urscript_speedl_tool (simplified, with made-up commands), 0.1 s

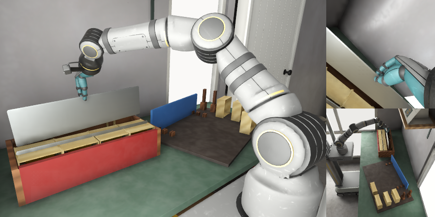R -262 186 707, -3 99 12, -59 -12 80, 0, tips 13 34 104, 19 44 105, 6 45 104. Base. Camera 428, 1 30 95, 100 -2 0

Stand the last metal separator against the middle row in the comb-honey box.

speedl(in_tool([0.002, -0.002, 0.037, 0.00, 0.00, 0.00]), a=5)
rq_move(255)
set_thumb([0.000, 0.000, 0.000])
set_index([0.000, 0.000, 0.000])
set_middle([0.000, 0.000, 0.000])
set_base([0.000, 0.000, 0.00])
